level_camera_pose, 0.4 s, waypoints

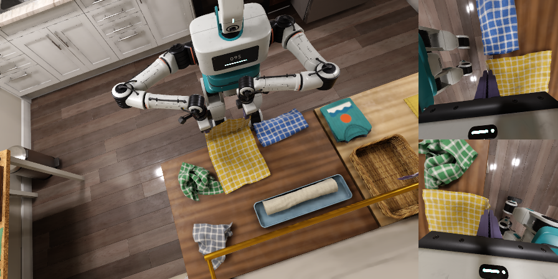R -159 1034 431, 1 100 -3, -31 4 95, 2. L 44 1034 496, 1 100 -4, 31 -4 -95, 2. Base. Camera 1976, -13 93 34, 99 14 0
R460758358501600497469504595002 L511758374501600496531496405002 B500500500

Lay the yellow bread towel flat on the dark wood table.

R468776334492597524470474592003 L519776350492597524530525408003
